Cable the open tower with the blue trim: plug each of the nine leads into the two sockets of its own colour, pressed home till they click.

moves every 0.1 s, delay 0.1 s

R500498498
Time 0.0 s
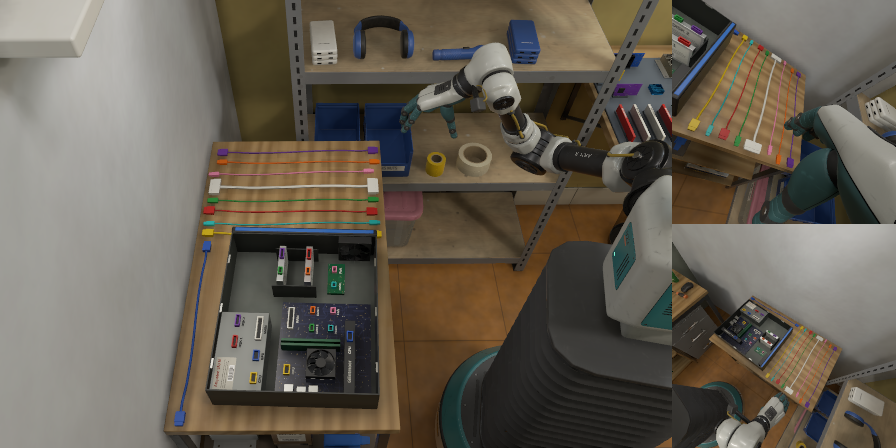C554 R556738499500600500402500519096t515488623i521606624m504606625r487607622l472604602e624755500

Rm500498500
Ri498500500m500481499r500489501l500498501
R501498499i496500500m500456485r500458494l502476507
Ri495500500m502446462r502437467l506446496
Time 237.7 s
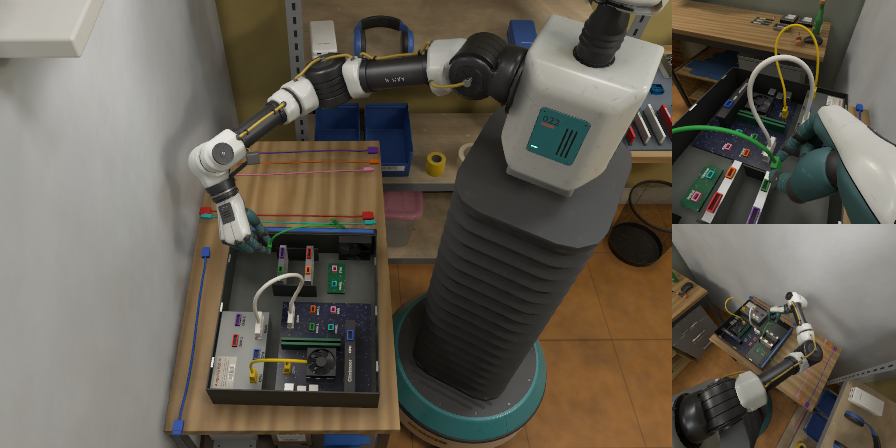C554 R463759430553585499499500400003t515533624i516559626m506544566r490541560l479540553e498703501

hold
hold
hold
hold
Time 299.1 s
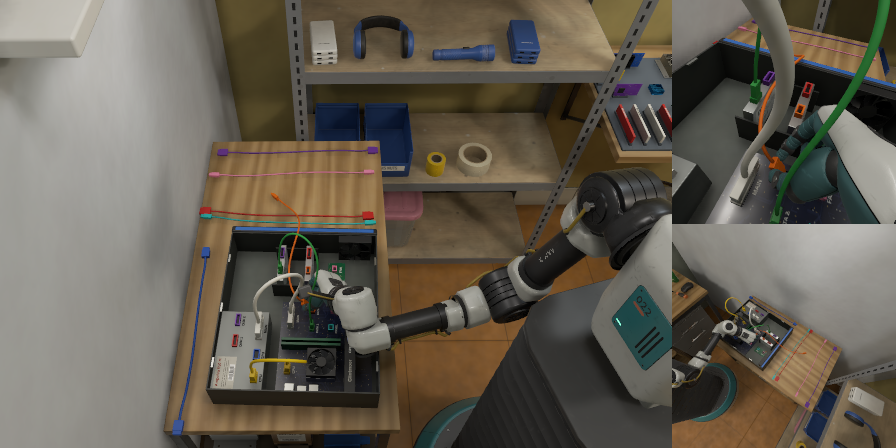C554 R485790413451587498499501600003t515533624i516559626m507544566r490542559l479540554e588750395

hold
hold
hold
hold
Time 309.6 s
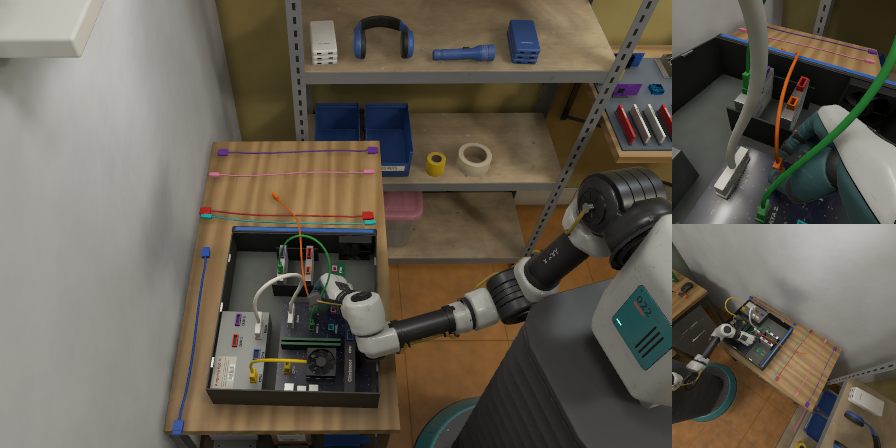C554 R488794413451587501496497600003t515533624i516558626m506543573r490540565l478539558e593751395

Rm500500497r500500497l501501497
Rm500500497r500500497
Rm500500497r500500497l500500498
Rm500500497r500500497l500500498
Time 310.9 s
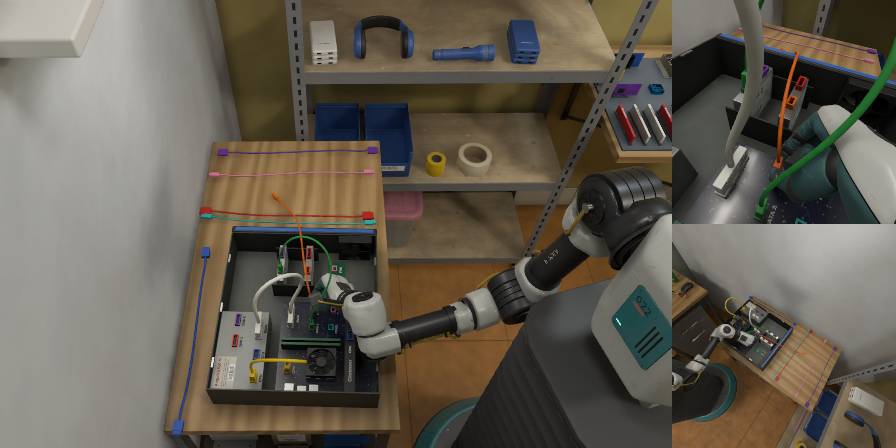C554 R489794413451587501496497600002t516535624i516558626m507545563r490542557l478542551e593751395

R501506499
R501507499
R501509499
R501510499
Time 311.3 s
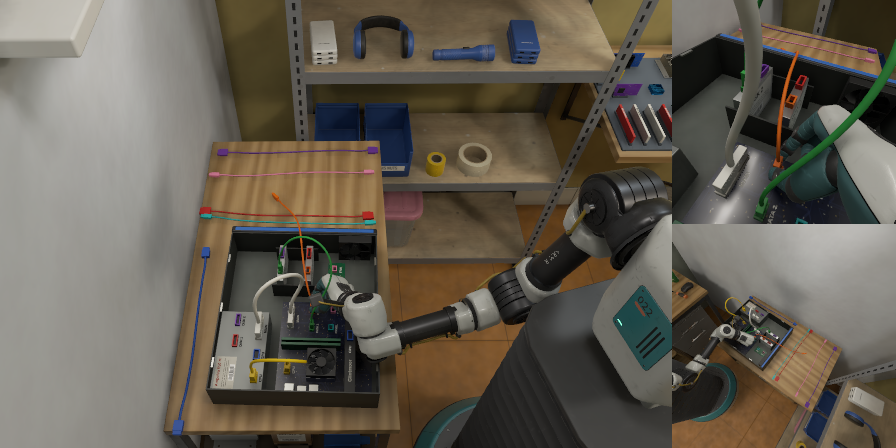C554 R489794413450587501496497600001t516535624i516558626m507545563r490543556l478542551e593751395

R501510499
R502511499
R502512499
R501513499
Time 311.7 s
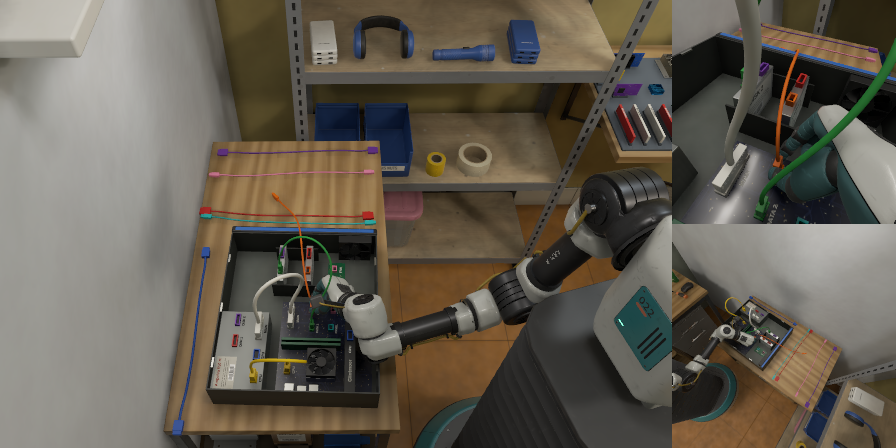C554 R489795413450586501496497600001t517535624i516558626m507545563r490543556l478542551e593751395

hold
hold
R501508499
R501505499
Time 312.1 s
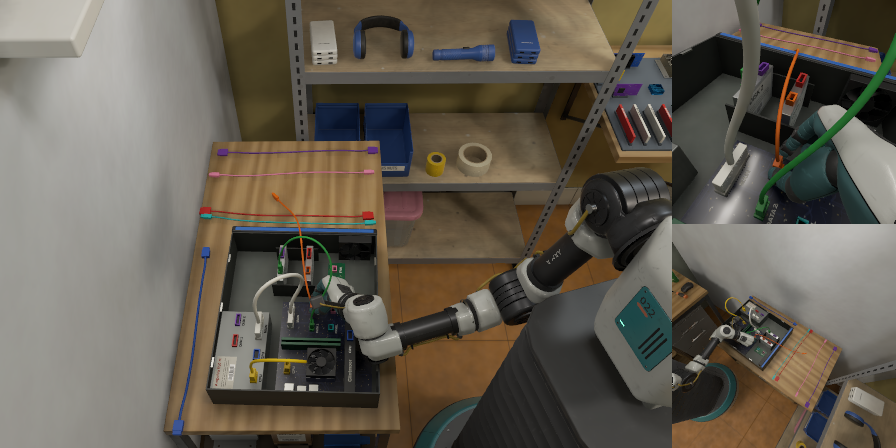C554 R489795413449586501496496600001t517535624i516558626m507545563r490543556l478542551e593751395

R501502499
R501500499t502530487i505470485
Rt501511497i502489497
Rt501499500i500501500
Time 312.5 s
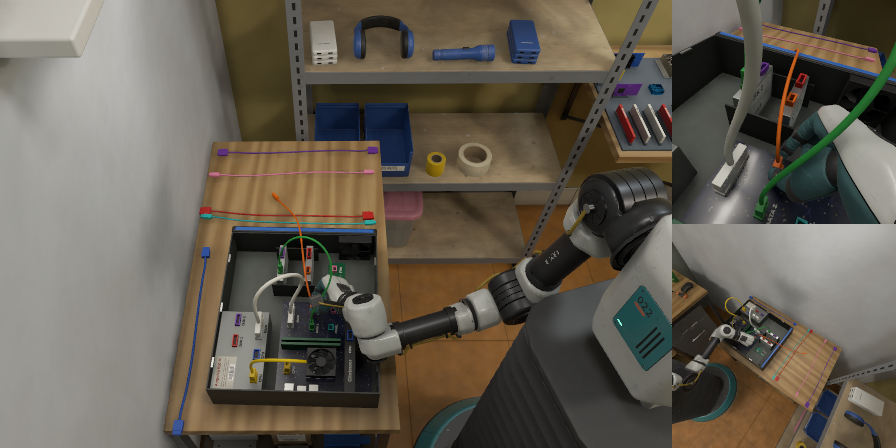C554 R489795413451587501496497600002t516534624i516558626m507545563r490543556l478542551e593751395

Rt500497500i499503500
Rt500496499i499504499
Rt499494500i499507499m500499505r500500503l501498502
Rt499496500m500499504r500499504l501497503
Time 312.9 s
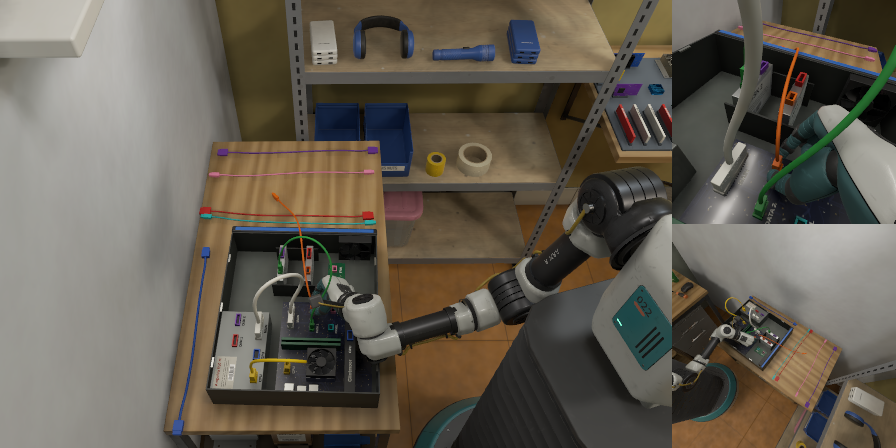C554 R489795413451587501496497600007t517531624i516561626m507545563r490543556l478542551e593751395

Rt499498500i499503500m500499507r500498507l500498505
Rt499500500
R500495499i500499500m499501504r500501503l500500503
R500491499m499501503r500500502
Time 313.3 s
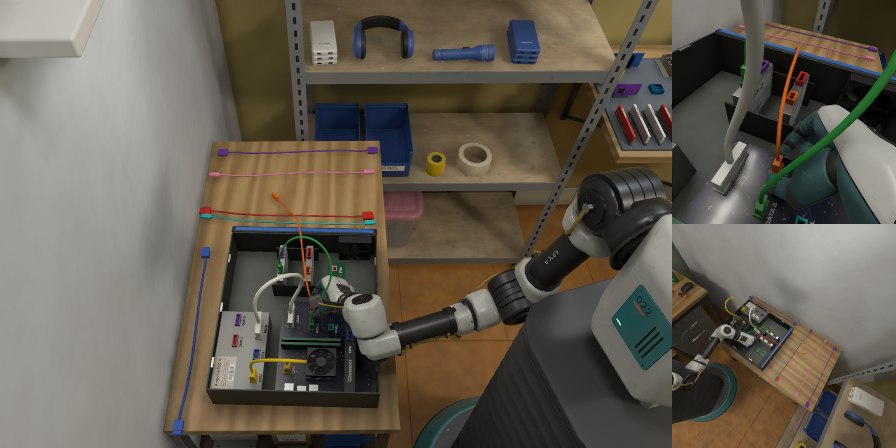C554 R489795413451587501496497600012t516528624i515567625m507543570r490541563l478539556e593751395

R500486500i500499500m500500502r500500502l501500502
R502482500m500500502
R510481500t500501500m500500502r500499501l500500502
R518482499l500500501
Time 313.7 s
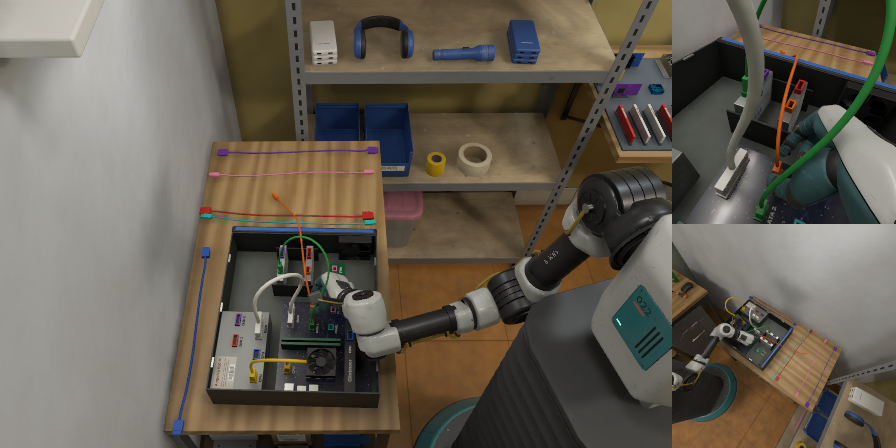C554 R489791413451587501496497600012t515528624i515566625m506544573r490541565l479539558e593751396

R523482499
R524481498
R524482499
R521484499
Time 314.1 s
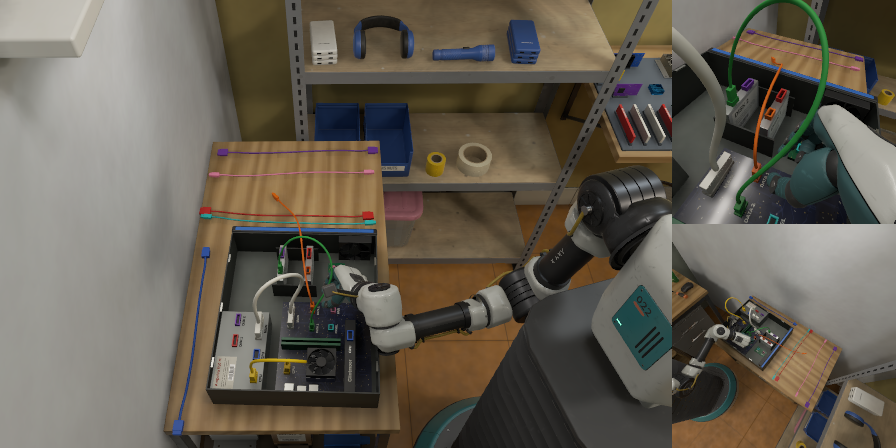C554 R497784413451587500496497600011t515529624i515566625m506544574r490540566l479539559e601753397

R513489499
hold
hold
R500499499
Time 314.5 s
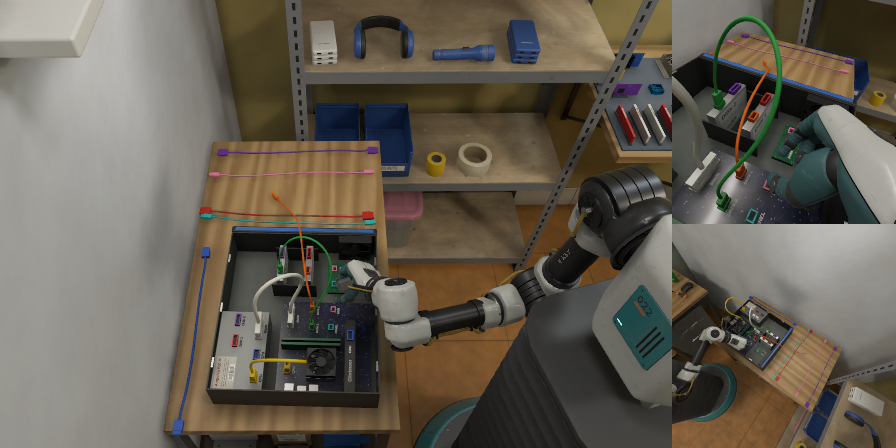C554 R503779413451587500496497600011t515529624i515566625m506544574r490540566l479539559e606753398

R501498500i500499500
R503495505503498499500t500507498i501492498m500500499r500500499l500500499
R506491512506496497500t499500500i500499500m500500501r500500501l501500500
R510485519509494495500t500509498i501491498m500500499r500500499l500500499
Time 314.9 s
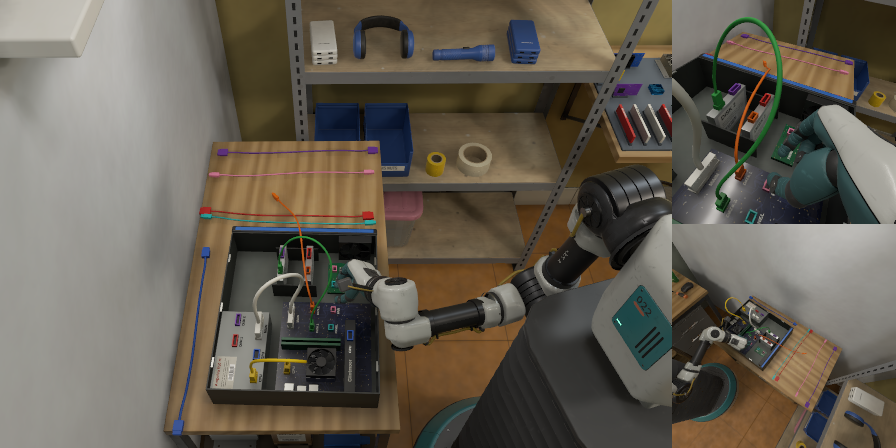C554 R503779414452587501495496600009t515530624i516563625m506544574r490540566l479539559e606753399

R514481524511492494500t500497501i499502501m500500501r500500501l500500501
R515477525513490494500t500498501i499503501
R514477523513490494500i499505501
R511481516511492494500
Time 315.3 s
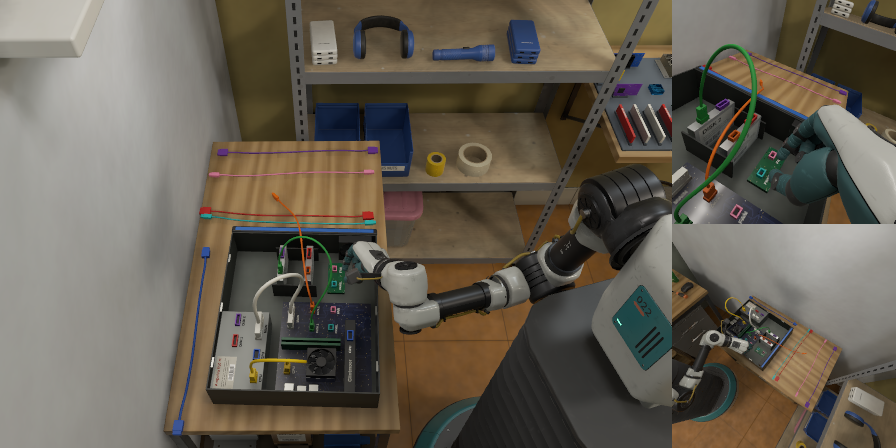C554 R508772423458590509483482597006t515531624i515562625m506544574r490540566l478539560e610751409

R508486510508494496500t500499500
R504492504
R501496501502499499500
hold
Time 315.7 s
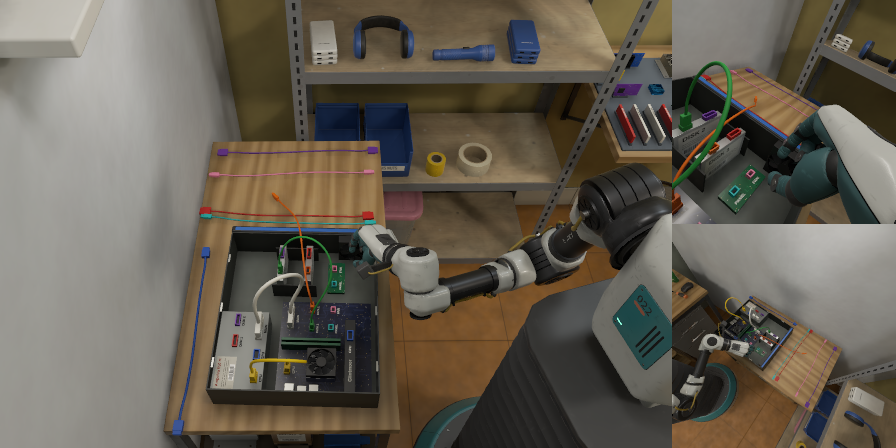C554 R512767429462591516473472592009t515530624i515563625m506544575r490540566l478539560e613749417

R499499499500500500500
hold
hold
B499497500
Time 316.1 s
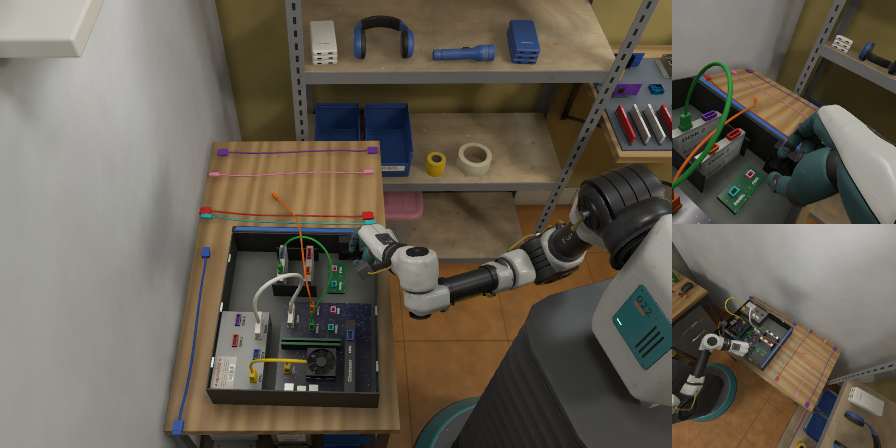C554 R512766429462591516473472592009t515530624i515563625m506544575r490540566l478539560e613749417

B498491500
B496484500
B494477499
B492471499
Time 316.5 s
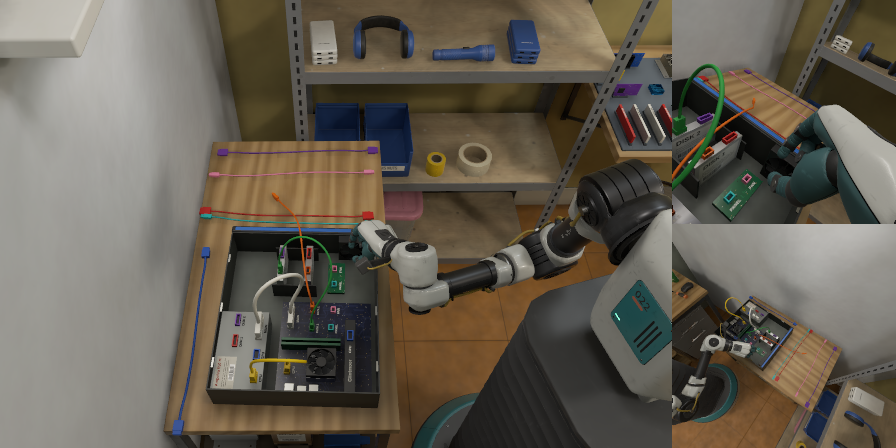C554 R512766433462591516473472592009t515530624i515563625m506544575r490540566l478539560e613749421

R501499501 B491465499
B490462499
B490459498
B489457498
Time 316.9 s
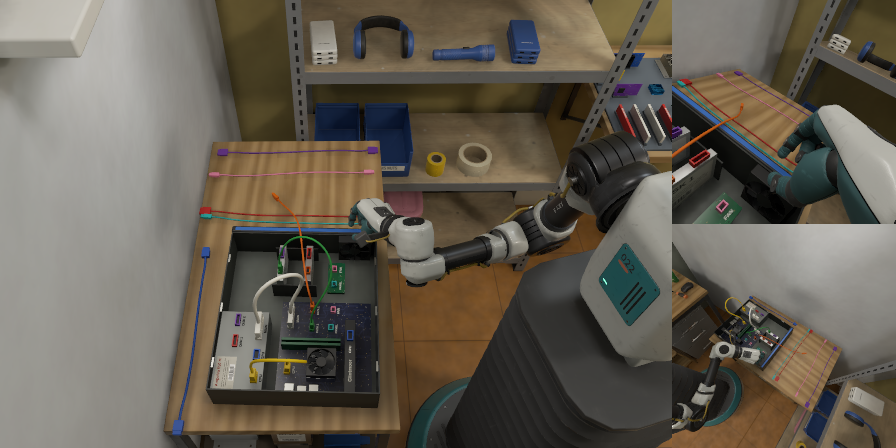C554 R511767449462591516473472592009t515530624i515563625m506544575r490540566l478539560e612749435

B489456498
B489456499
B489457499
B489459499
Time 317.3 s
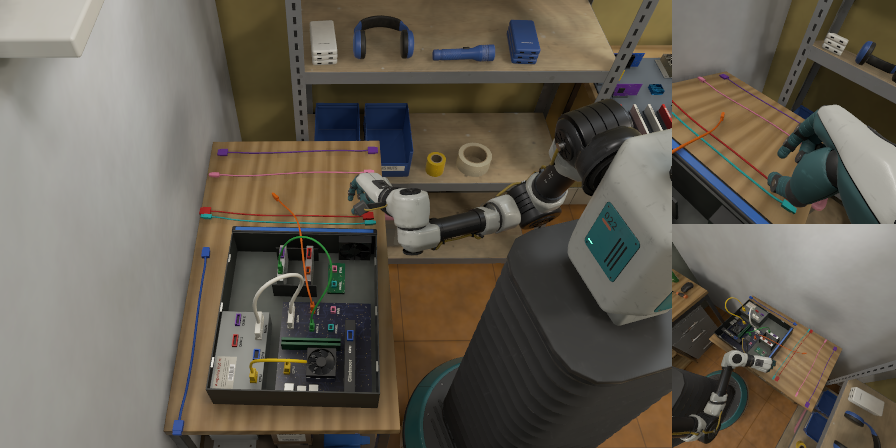C554 R511767468462591516474472592009t515530624i515563625m506544575r490540566l478539560e612749453

B490462499
B492467499
B493472499
B494478499
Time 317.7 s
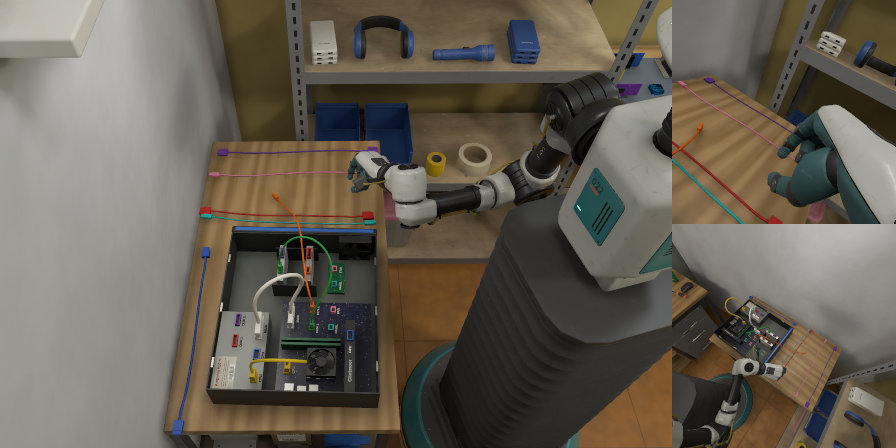C554 R511766485462591516474472593009t515530624i515563625m506544575r490540566l478539560e612749469

B496484499
B498491499
hold
hold
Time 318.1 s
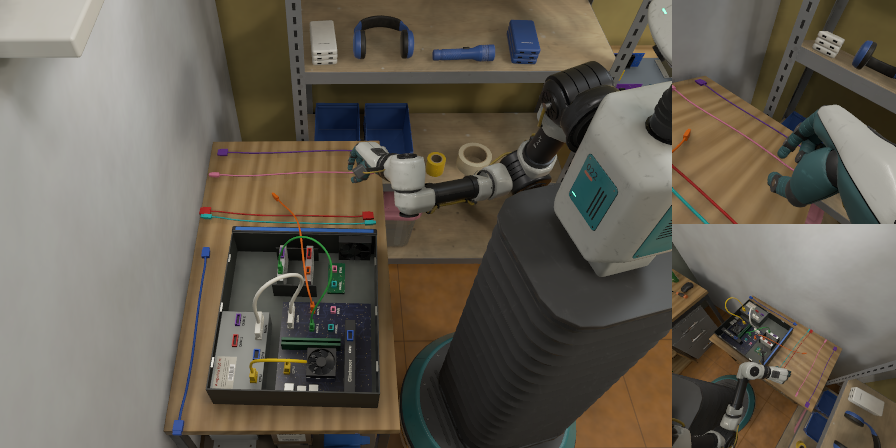C554 R511766491462591517474472593009t515530624i515563625m506544575r490540566l478539560e612750476

hold
hold
hold
R496502499501496497500
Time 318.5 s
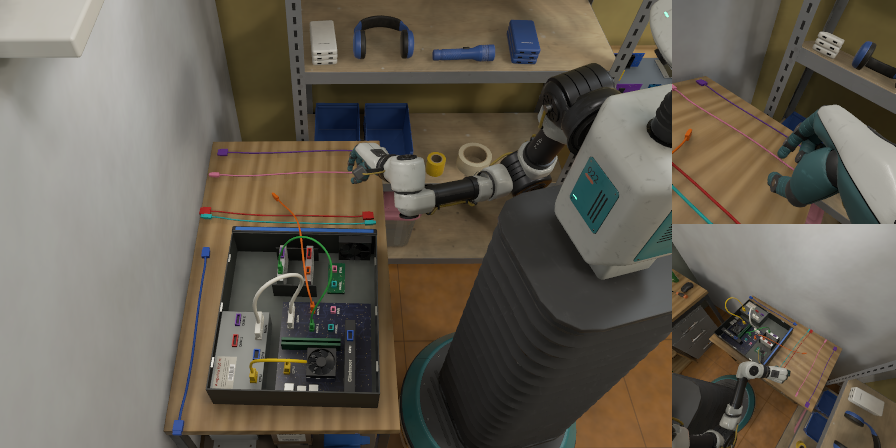C554 R511766490462591517474472593009t515530624i515563625m506544575r490540566l478539560e612749477

R491505496502491494500
R486509494504485490500
R482512493506480487500
R480513493508477485500
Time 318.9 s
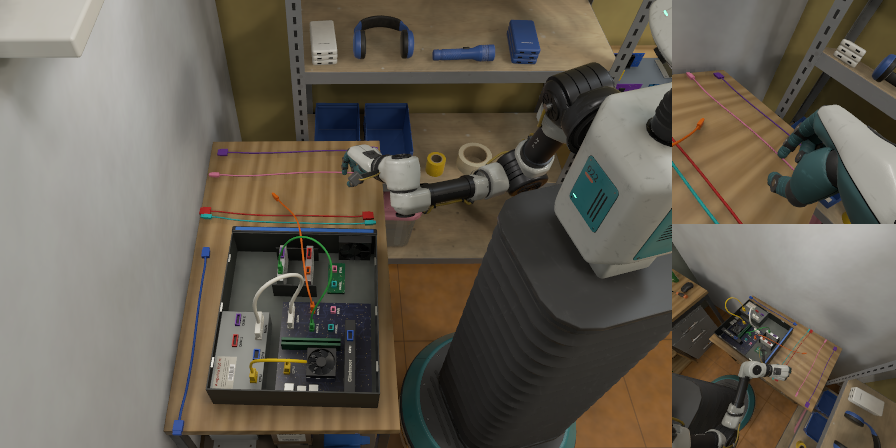C554 R507770489469594515458472586009t515530624i515563625m506544575r490540566l478539560e610749477

R478514493508475484500
R477514494509473485500
R478512495509473486500
R478511496510472488500
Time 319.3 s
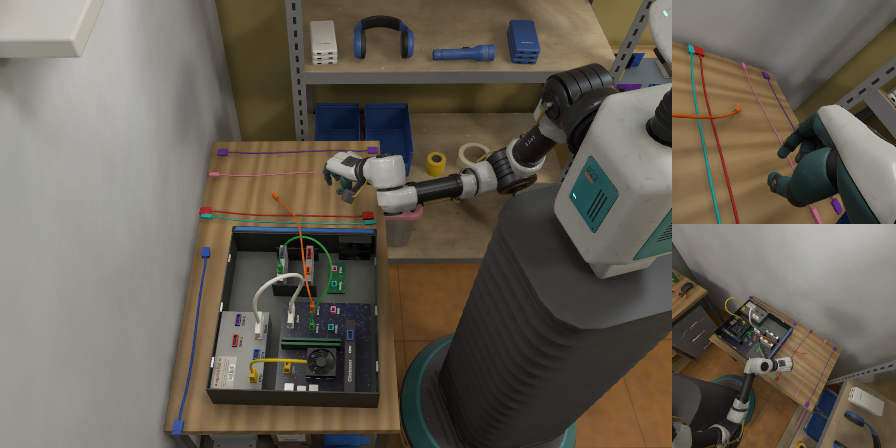C554 R499776487484597519425476561009t515530624i515563625m506544575r490540566l478539560e604749478

R478509497511472489500
R478509498512472490500
R477507499512472491500
R476506500513472493500
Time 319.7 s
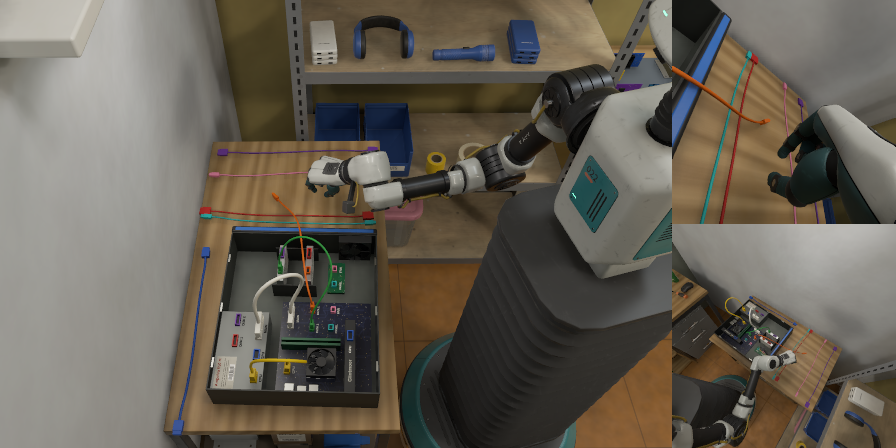C554 R490781486490595529404483524009t515530624i515563625m506544575r490540566l478539560e597748479

R476504502514472494500
R475502503514472496500
R475500505515472498500
R474498506516472500500
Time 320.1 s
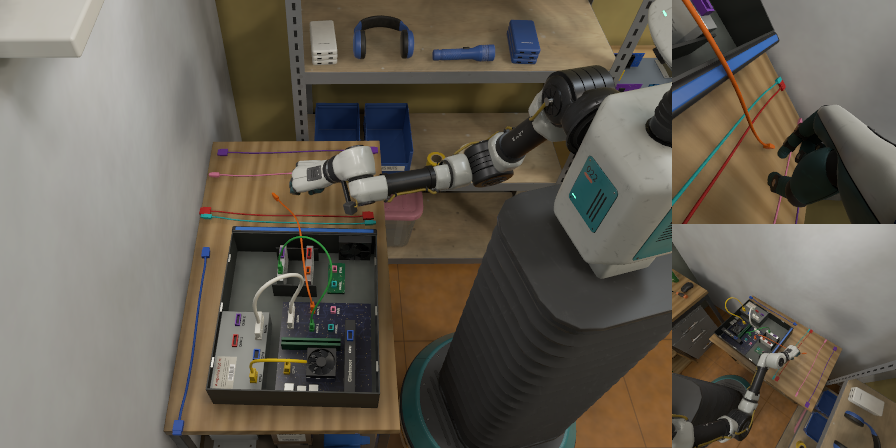C554 R479782488483589542402490482009t515530624i515563625m506544575r490540566l478539560e590746480

R474497507516474501500
R475498508515477502500
R477501509514481503500
R482509509510487503500
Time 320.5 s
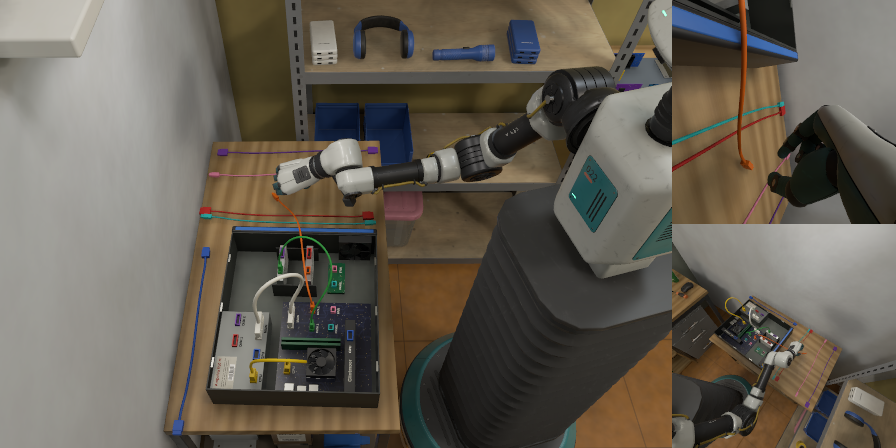C554 R467782492465578552415497448009t515530624i515563625m506544575r490540566l478539560e584743482

R490516507505493502500
R496513503
R500504500501499500500
hold
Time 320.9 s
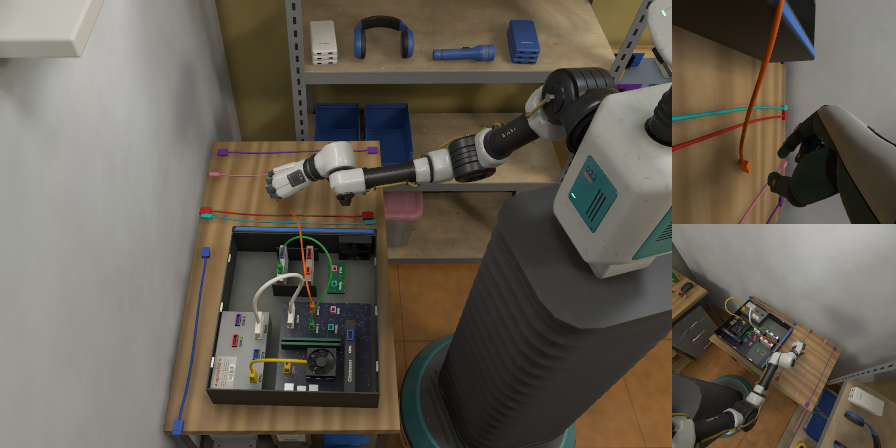C554 R463787494459574553420498440009t515530624i515563625m506544575r490540566l478539560e580742480

R501498499500500500500
hold
R500499500
R500504501
R499510502
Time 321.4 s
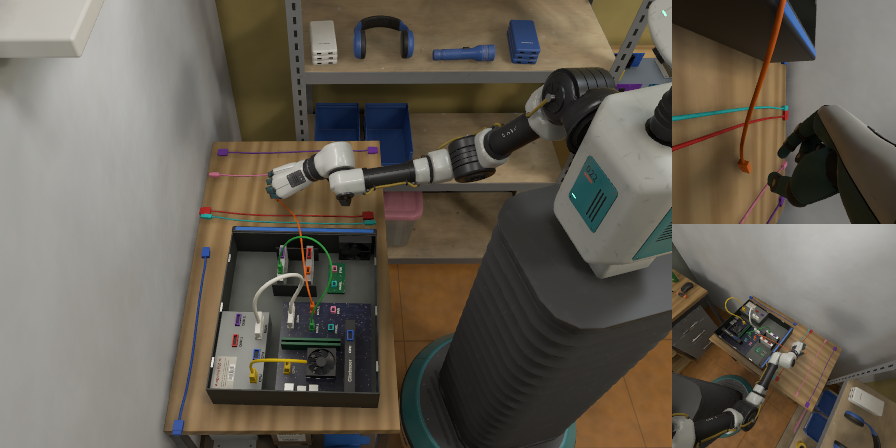C554 R463787495459574553420499440009t515530624i515563625m506544575r490540566l478539560e580742480

R498517503500500499500
R498521504
R498520504499500499500
R498518503
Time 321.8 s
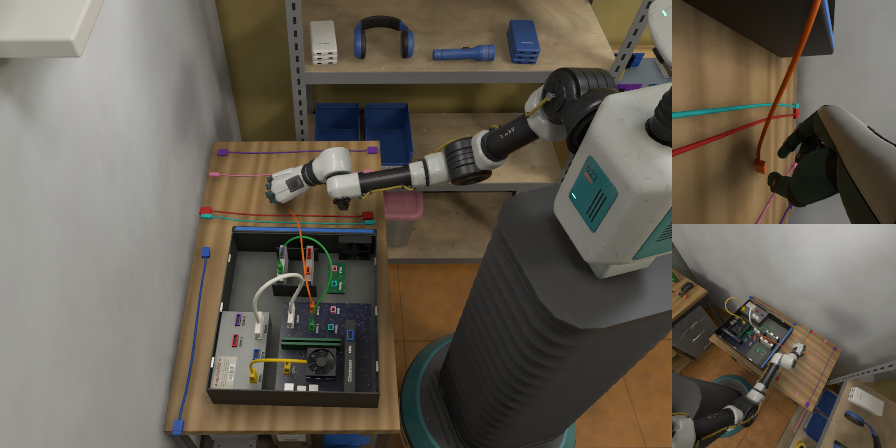C554 R461795496459574553420499440009t515530624i515563625m506544575r490540566l478539560e577742478

R498512502
R499509501
R500504500
hold
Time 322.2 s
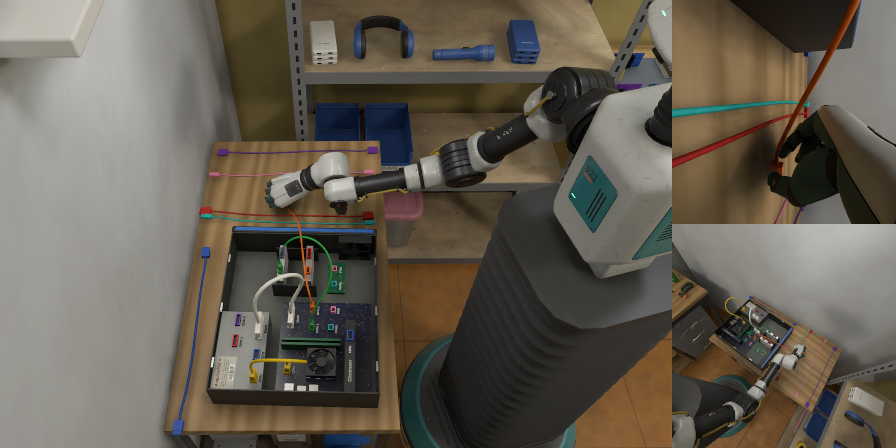C554 R460801498460575553420499440009t515530624i515563625m506544575r490540566l478539560e574741475

hold
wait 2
Rt500505500i500495500
hold
Ri501495500
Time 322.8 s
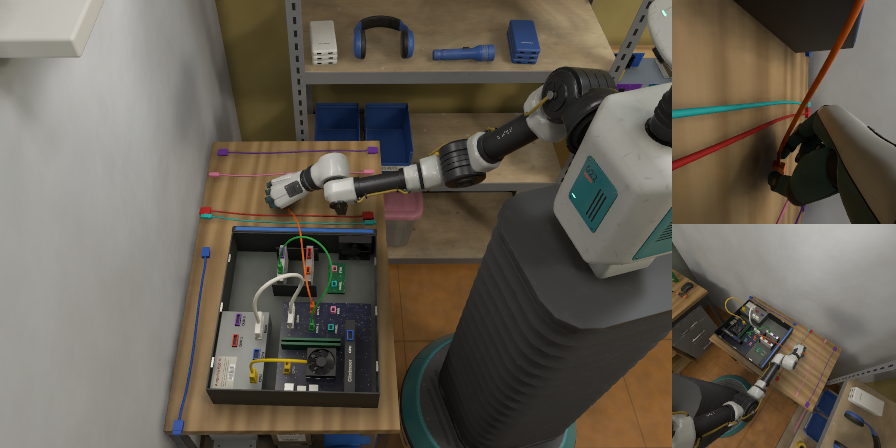C554 R460801497460575553420499440006t515532624i515561626m506544575r490540566l478539560e573741475

Rt500504500i501495500
Rt500504500i501495500
Rt500504500i500495500
Rt500503499i500495498m500500499
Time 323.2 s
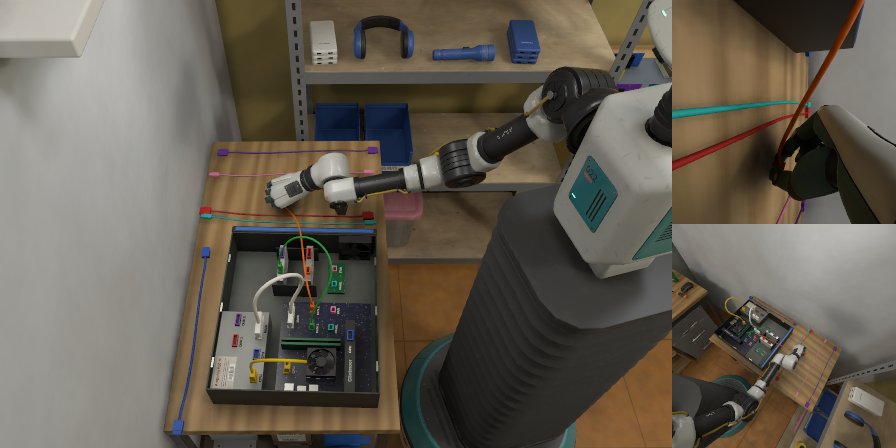C554 R460801497460575553420499440000t515536625i516556626m506544575r490540566l478539560e573741475

Rt501511496i502488495m500500497r500500498l501501498
R501498500t502519492i503481491r500500497
Rt503521491i504481491m500500497r500500497l501500497
Ri500480491m500500497r500500497l500500497
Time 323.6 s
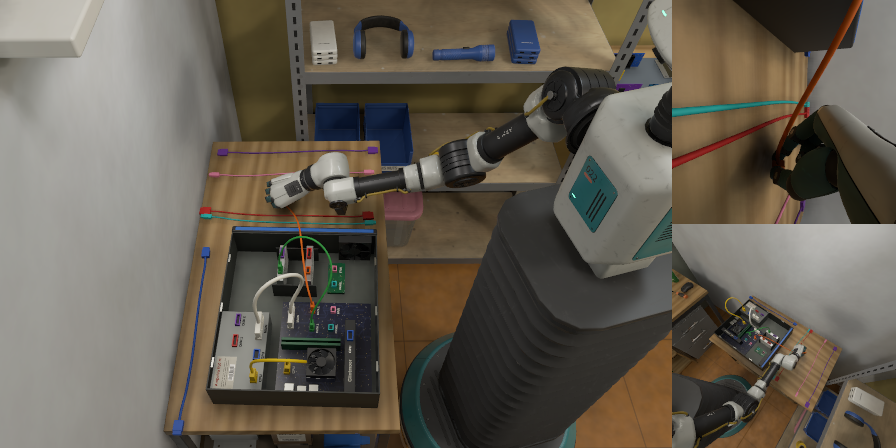C554 R460800498459574553420499440000t514538623i524553625m506544572r490540564l479540558e573741475

Rt504518493m500500497r500500497
Rm500500497r500500497l500500498
Rm500500497r500500497l500501498
hold
Rt506520493m500500497r500501497l500501498
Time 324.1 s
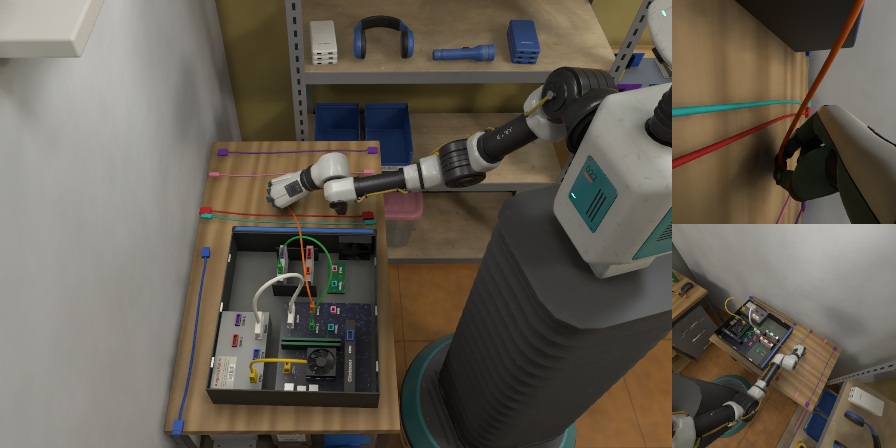C554 R460801498460575553420499440000t511538623i516554625m506544567r490540560l479540554e573741475

hold
R501497498m500500497l500501498
R501491496499501499500m500501498r499501499
R501483493497502497500
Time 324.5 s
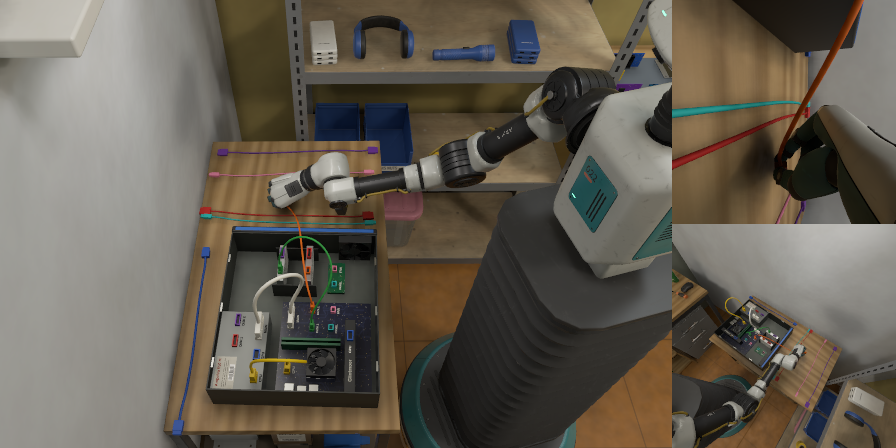C554 R460801497460575553420499440000t511538624i516554625m506544564r490541557l478541552e574741475

R501473488494505495500
R502467482490507494500m500500499r500501499l500500499
R504463476487510493500
R505463471484513492500
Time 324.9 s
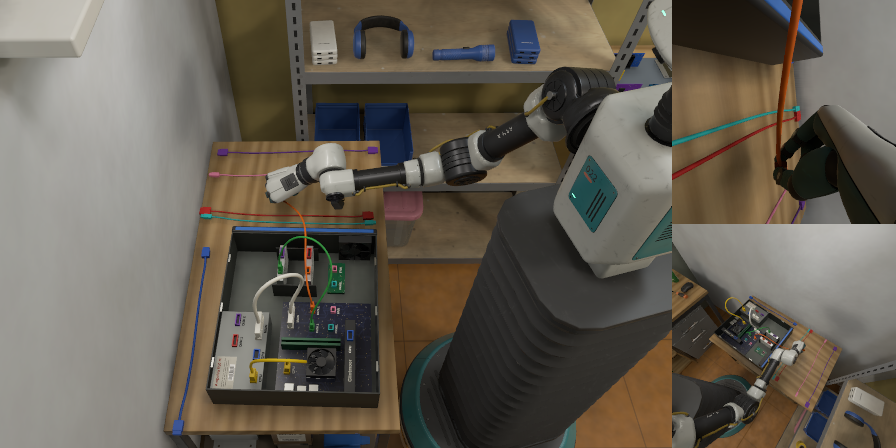C554 R461791491469583547416499446000t511538624i516554625m506545563r490542556l478542551e574741477

R507464468482515492500
R509466467481515492500
R513470466479516492500
R514474465477517493500
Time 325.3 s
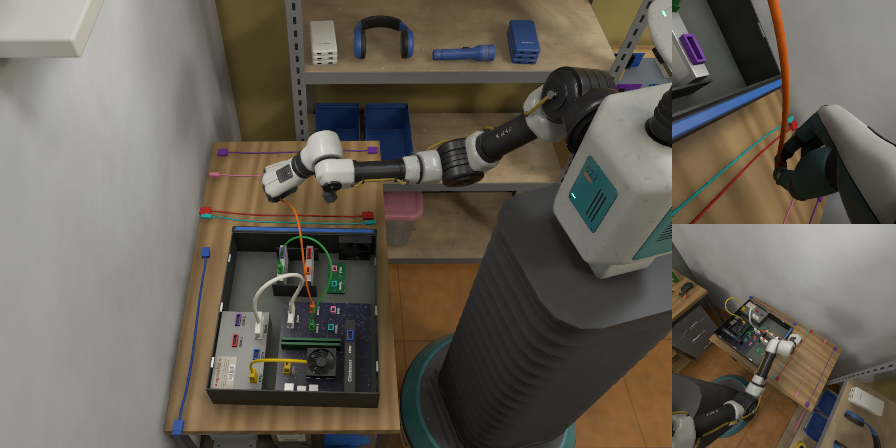C554 R465777478488595528406498465000t511538624i516554625m506545563r490542556l478542551e572741475

R516478464476518495500
R518481463475518496500
R520485461474518497500
R522490462475518499500
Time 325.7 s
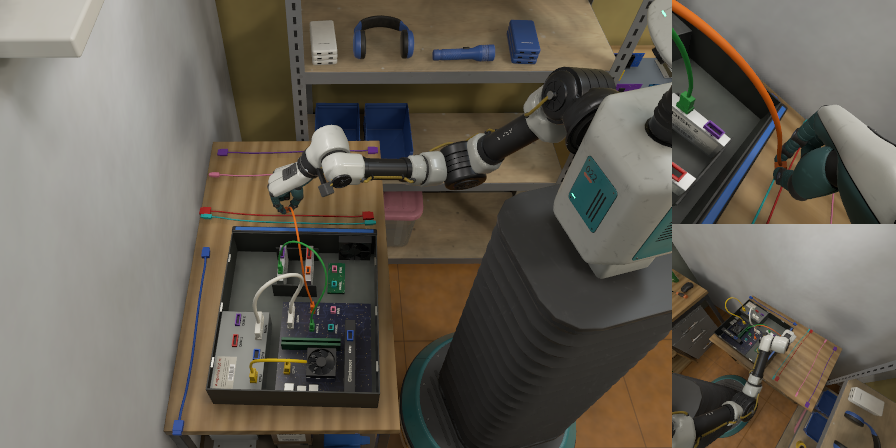C554 R472769462498600496400498491000t511538624i516554625m506545563r490542556l478542551e574742474

R523493462475518501500
R524495463475517501500
R523499464478514502500
R520503467483511502500
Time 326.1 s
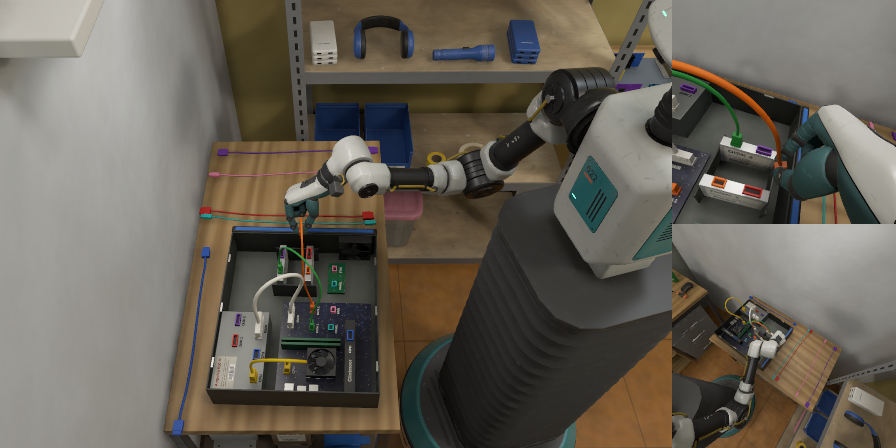C554 R481767445493593463401499517000t511538624i516554625m506545563r490542556l478542551e584746472

R516505473488509502500
R511503481492506501500
R506502490496503501500
R502499496
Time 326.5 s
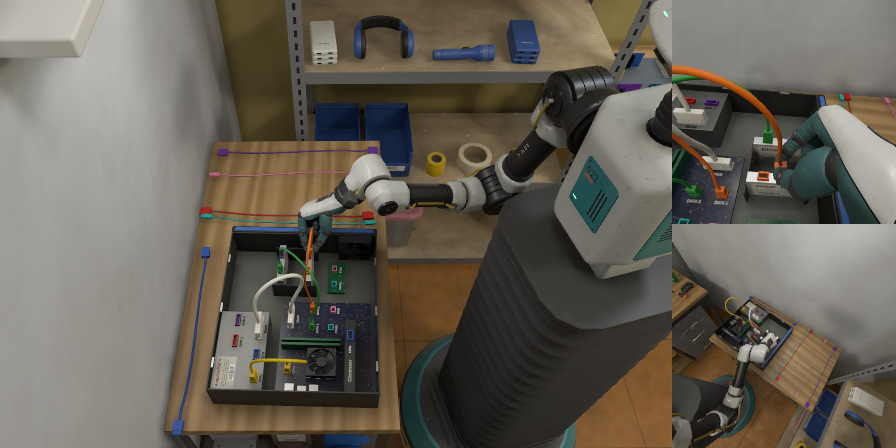C554 R487769435486585450404500528000t511538624i516554625m506545563r490542556l478542551e594751464

R501499499
hold
hold
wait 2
R500499498
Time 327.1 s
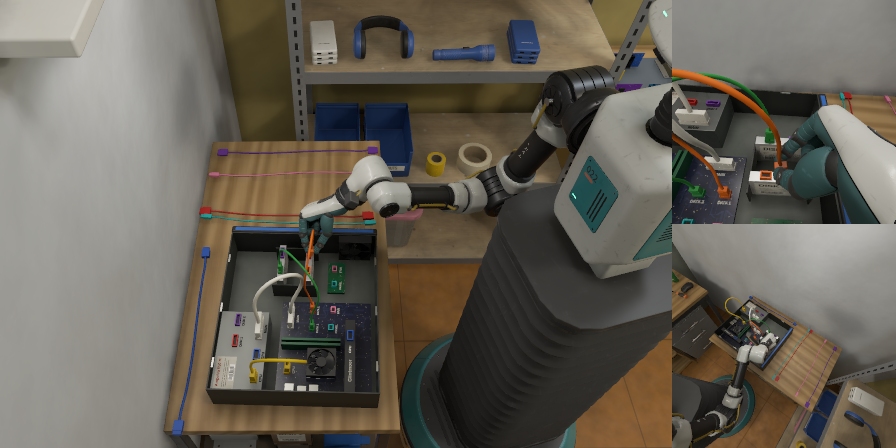C554 R487769435485585450404500528000t511538624i516554625m506545563r490542556l478542551e595751464

hold
hold
hold
R500507503497503497500
R499514506495506495500
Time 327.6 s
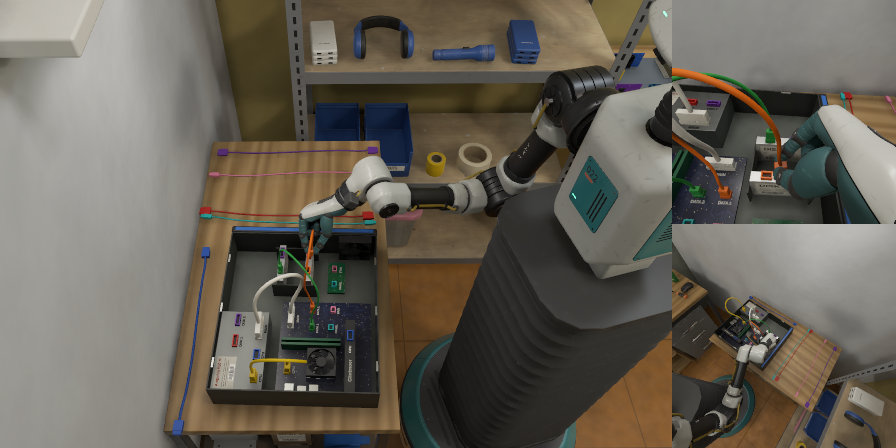C554 R487769435485585449404500528000t511538624i516554625m506545563r490542556l478542551e595751463

R499514505496505495500
R500508501
hold
hold
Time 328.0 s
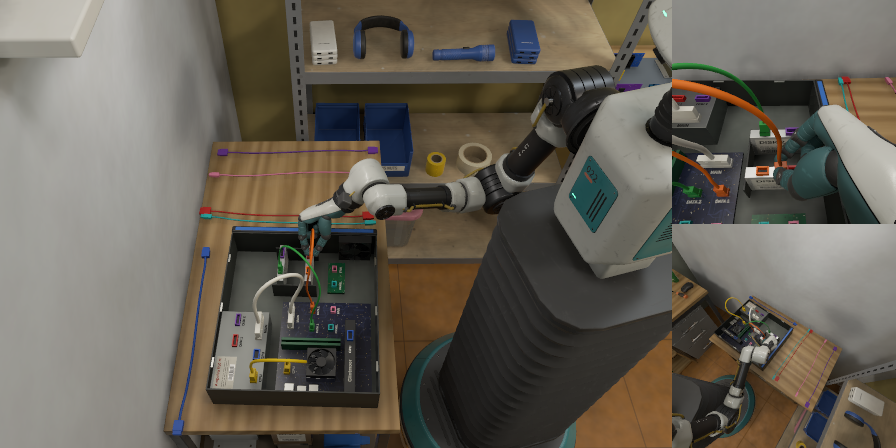C554 R487774437487583446406507533000t511538624i516554625m506545563r490542556l478542551e595751465

hold
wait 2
R500499499
R498500492
R494502480500501499500
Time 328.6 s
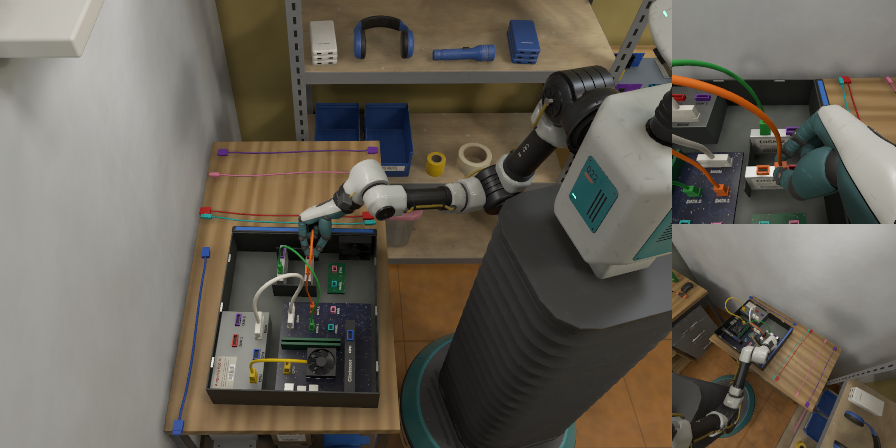C554 R487774436487583446406507533000t511538624i516554625m506545563r490542556l478542551e595751465

R493502477
R496501485500501499500
hold
hold
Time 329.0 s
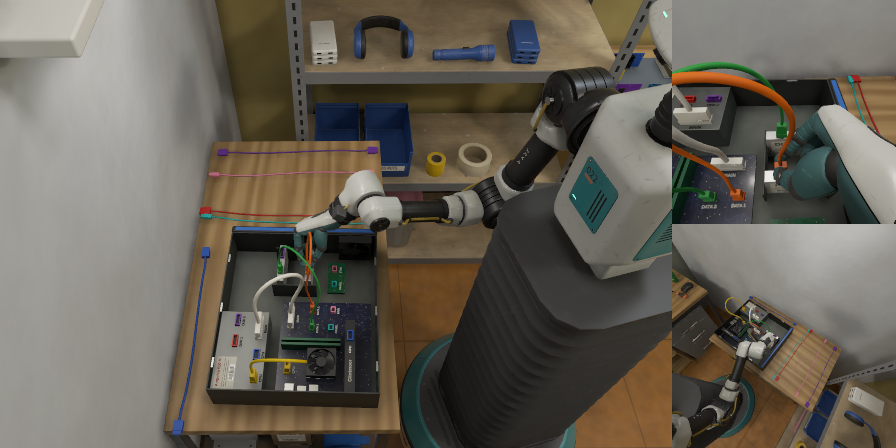C554 R485776429487583446406508534000t511538624i516554625m506545563r490542556l478542551e592752456

hold
hold
R501500499
R502501499
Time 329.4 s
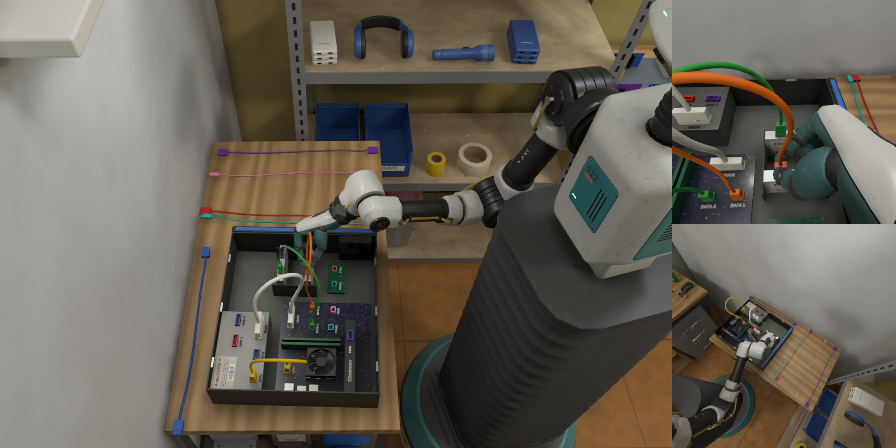C554 R485776430487583446406508535000t511538624i516554625m506545563r490542556l478542551e592752456

R502502499
R501502499
R500503499
R500504500
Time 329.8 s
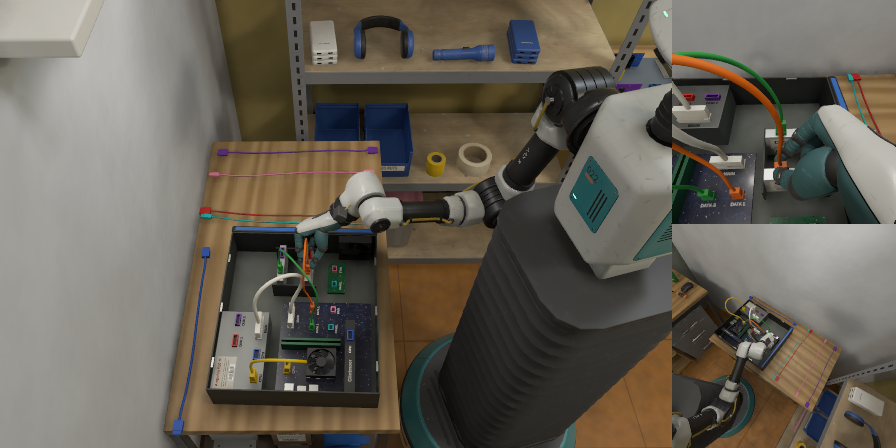C554 R485777430487583446406508535000t511538624i516554625m506545563r490542556l478542551e593752456

R501504500
R501505500
R501505500
hold
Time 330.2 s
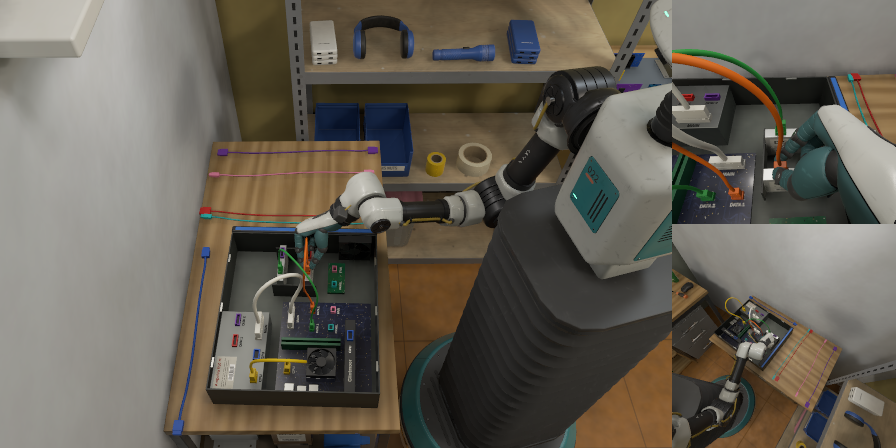C554 R485777430487583446406507535000t512537624i516554625m506545563r490542556l478542551e593752456

hold
hold
R500503500t506529487i506472485m500500501r500501500l501500501
R500503501t507536481i507465479
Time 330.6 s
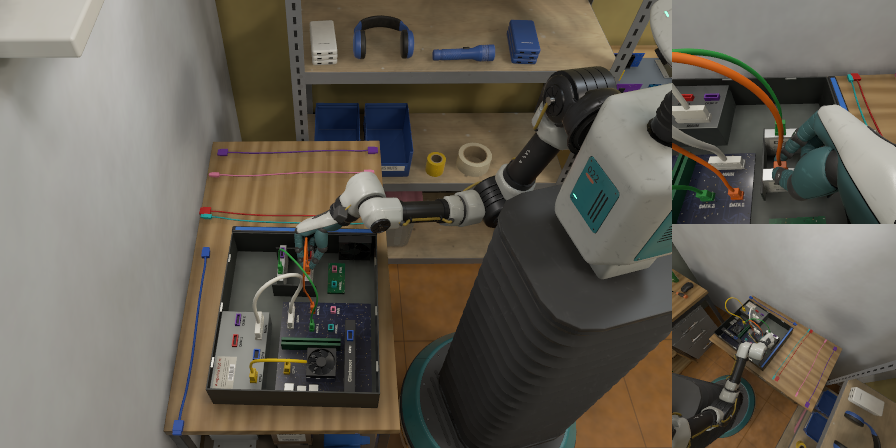C554 R485777430487583446406507535000t512537624i516554625m506545563r490542556l478542551e593752456

R500503502i508465478
Rt508537480
R501504500i507465478m500500499l500500499
R501506500
